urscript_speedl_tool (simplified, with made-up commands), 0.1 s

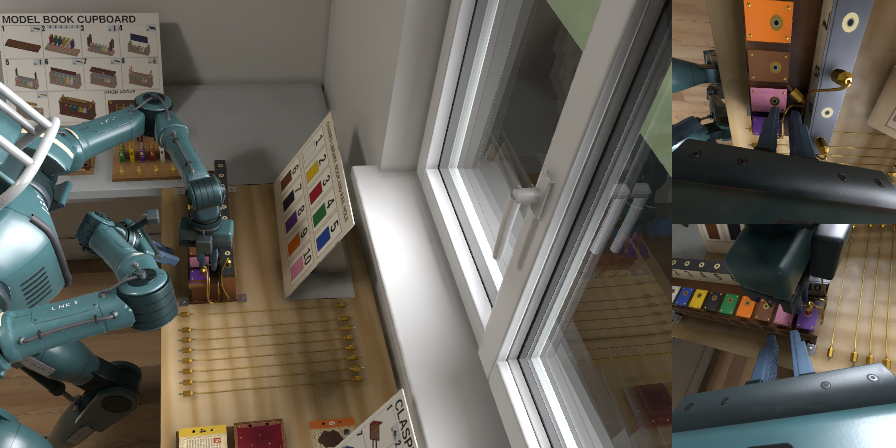R -257 1229 1141, 58 71 40, 55 1 -83, 17. L -178 1264 1157, 1 100 -1, 100 -1 -1, 14. Base. Camera 1349, 6 69 72, 100 -8 0

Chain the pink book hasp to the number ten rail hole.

right: speedl(in_tool([0.000, 0.000, 0.000, 0.00, 0.00, 0.00]), a=5)
right: rq_move(215)
left: speedl(in_tool([0.000, 0.000, 0.000, 0.00, 0.00, 0.00]), a=5)
left: rq_move(255)
set_base([0.000, 0.000, 0.00])
